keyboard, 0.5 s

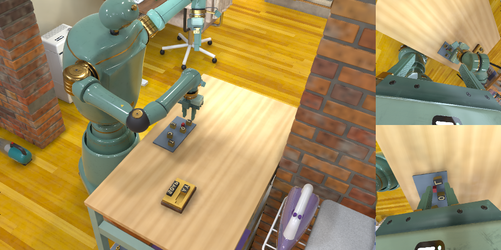R 52 1119 1209, 1 100 0, 90 -1 -43, 30. L 80 875 1397, 4 92 -38, -12 -37 -92, 110. Base. Camera 1185, 3 70 72, 100 -4 0

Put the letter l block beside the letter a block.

R> f3 w1
